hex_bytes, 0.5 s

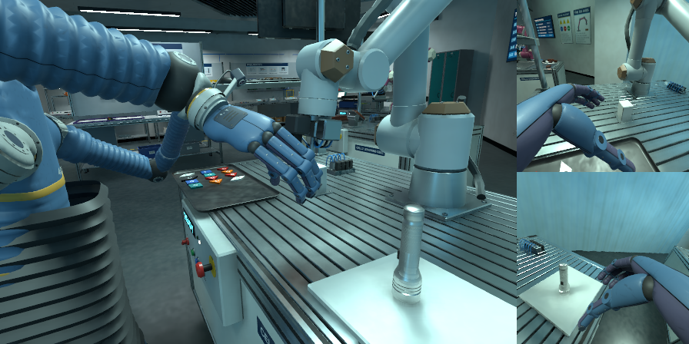R 43 136 431, 51 84 19, 52 -13 -84, 79, tips 15 -6 141, 23 87 142, 6 88 142, -10 88 137. L -92 127 1101, 47 66 -59, -85 16 -50, 116, tips 15 27 139, 23 -111 142, 6 -111 142, -11 -111 137. Camera 367, -1 26 96, 100 5 0

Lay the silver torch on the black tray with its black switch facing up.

8AE86692D77C6813D25D67FC81580A7F97FE8077FF800806800800800800800800800800800000800800800800800800800800800800800800
